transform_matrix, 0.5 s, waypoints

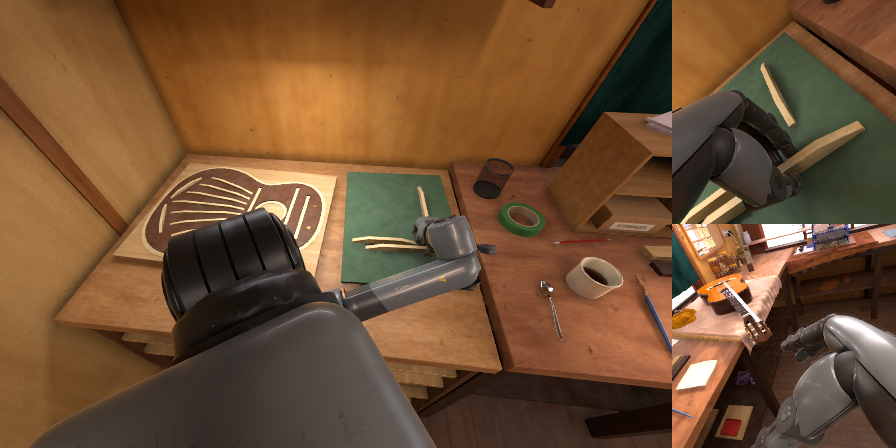R 417 -426 1244, 47 60 -65, 77 -64 -3, 96, tips 17 -13 122, 29 106 123, 6 107 125, -18 107 121. L 504 347 891, 3 5 -100, -53 -85 -6, 15, tips 17 -31 123, 25 -63 124, 6 -62 125, -13 -40 67. Base. Head 62 48. Camera 87 70 1477, 31 59 -75, 89 -46 0
right matrix: 0.432 0.768 0.473 0.417 0.481 -0.640 0.599 -0.426 0.762 -0.032 -0.646 1.244; gripper: 0.096; thumb: 0.017 -0.013 0.122; index: 0.029 0.106 0.123; middle: 0.006 0.107 0.125; ring: -0.018 0.107 0.121
left matrix: 0.848 -0.528 0.030 0.504 -0.529 -0.847 0.049 0.347 0.000 -0.058 -0.998 0.891; gripper: 0.015; thumb: 0.017 -0.031 0.123; index: 0.025 -0.063 0.124; middle: 0.006 -0.062 0.125; ring: -0.013 -0.040 0.067
base: 0.000 0.000 0.000
head: 1.091 0.843

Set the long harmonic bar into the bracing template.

right matrix: 0.432 0.768 0.473 0.417 0.481 -0.640 0.599 -0.426 0.762 -0.031 -0.646 1.244
left matrix: 0.848 -0.528 0.031 0.504 -0.529 -0.847 0.049 0.347 0.000 -0.058 -0.998 0.891; gripper: 0.006; thumb: 0.017 -0.032 0.123; index: 0.025 -0.055 0.125; middle: 0.006 -0.057 0.124
